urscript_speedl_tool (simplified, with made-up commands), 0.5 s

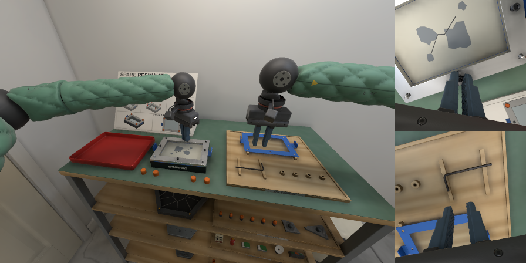R 208 276 391, 0 100 0, -99 0 17, 20. L -48 326 496, 0 100 1, -73 0 69, 7. Base. Camera 379, 0 51 86, 100 0 0

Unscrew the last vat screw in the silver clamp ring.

right: speedl(in_tool([0.000, 0.000, 0.000, 0.00, 0.00, 0.00]), a=5)
right: rq_move(209)
left: speedl(in_tool([0.000, 0.001, -0.001, 0.00, 0.02, -2.04]), a=5)
left: rq_move(255)
set_base([0.000, 0.000, 0.000])
